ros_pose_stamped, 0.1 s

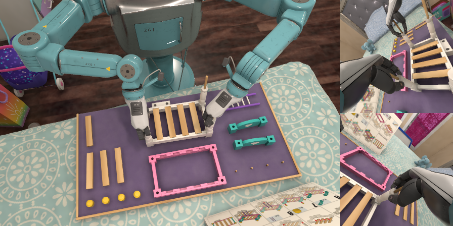R 603 -118 167, 0 0 -100, 99 -11 0, 17, tips 15 31 124, 25 61 126, 6 63 125. L 609 117 167, 0 1 -100, -53 85 1, 17, tips 16 -31 124, 24 -63 126, 6 -63 125. Base. Camera 916 -65 876, -45 5 -89, 18 98 -3
right_pose: {position: {x: 0.6034, y: -0.1182, z: 0.1670}, orientation: {x: -0.746, y: -0.666, z: -0.001, w: 0.000}}
right_gripper: {position: 0.0167}
right_thumb: {thumb_x: 0.0150, thumb_y: 0.0307, thumb_z: 0.1241}
right_index: {index_x: 0.0246, index_y: 0.0615, index_z: 0.1256}
right_middle: {middle_x: 0.0064, middle_y: 0.0633, middle_z: 0.1249}
left_pose: {position: {x: 0.6086, y: 0.1166, z: 0.1667}, orientation: {x: -0.277, y: 0.961, z: 0.005, w: 0.001}}
left_gripper: {position: 0.0170}
left_thumb: {thumb_x: 0.0157, thumb_y: -0.0311, thumb_z: 0.1239}
left_index: {index_x: 0.0240, index_y: -0.0628, index_z: 0.1255}
left_middle: {middle_x: 0.0063, middle_y: -0.0633, middle_z: 0.1251}
base: {forward: 0.0000, left: 0.0000, turn_left: 0.000}

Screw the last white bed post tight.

right_pose: {position: {x: 0.6037, y: -0.1172, z: 0.1670}, orientation: {x: -0.867, y: -0.498, z: -0.001, w: 0.001}}
right_gripper: {position: 0.0016}
right_thumb: {thumb_x: 0.0163, thumb_y: 0.0402, thumb_z: 0.1213}
right_index: {index_x: 0.0231, index_y: 0.0556, index_z: 0.1238}
right_middle: {middle_x: 0.0063, middle_y: 0.0593, middle_z: 0.1236}
left_pose: {position: {x: 0.6093, y: 0.1172, z: 0.1665}, orientation: {x: -0.073, y: 0.997, z: 0.000, w: 0.000}}
left_gripper: {position: 0.0022}
left_thumb: {thumb_x: 0.0145, thumb_y: -0.0399, thumb_z: 0.1212}
left_index: {index_x: 0.0228, index_y: -0.0567, index_z: 0.1238}
left_middle: {middle_x: 0.0062, middle_y: -0.0598, middle_z: 0.1238}
